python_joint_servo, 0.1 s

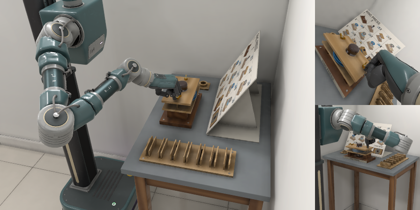R joints 49 57 -69 139 21 -58 55, 441 -39 898, 28 17 -95, 81 50 32, 0, tips 21 44 80, 17 48 125, 6 43 75, -10 40 66, -22 39 60. Torso joints 653. Base. Camera 731 -984 1540, -29 77 -56, 95 32 -5
arm.servo_j([0.852, 0.993, -1.212, 2.421, 0.370, -1.020, 0.965])
arm.gripper.move(0.000)
arm.move_thumb(0.021, 0.044, 0.080)
arm.move_index(0.017, 0.048, 0.125)
arm.move_middle(0.006, 0.043, 0.075)
arm.move_ring(-0.010, 0.040, 0.066)
arm.move_little(-0.022, 0.039, 0.060)
torso.move(0.653)
base.move(0.000, 0.000, 0.000)

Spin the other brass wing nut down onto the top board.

arm.servo_j([0.872, 0.925, -1.238, 2.417, 0.348, -1.078, 0.986])
arm.move_thumb(0.022, 0.044, 0.080)
arm.move_index(0.016, 0.050, 0.125)
arm.move_middle(0.006, 0.043, 0.074)
arm.move_little(-0.022, 0.039, 0.061)
